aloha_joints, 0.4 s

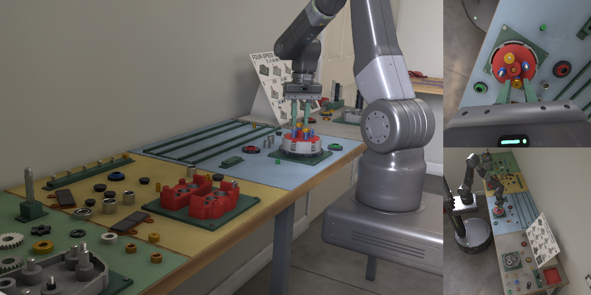R joints 30 32 95 0 52 -155, 413 -277 952, 0 0 -100, 81 58 0, 26. Torso joints 465. Base. Camera -184 1099 1283, 52 -81 -27, -84 -55 3
[0.520, 0.564, 1.664, 0.004, 0.911, -2.713, 0.24, 0.465, 0.000, 0.000, 0.000]

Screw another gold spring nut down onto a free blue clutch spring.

[0.519, 0.566, 1.662, 0.001, 0.914, -2.910, 0.00, 0.465, 0.000, 0.000, 0.000]
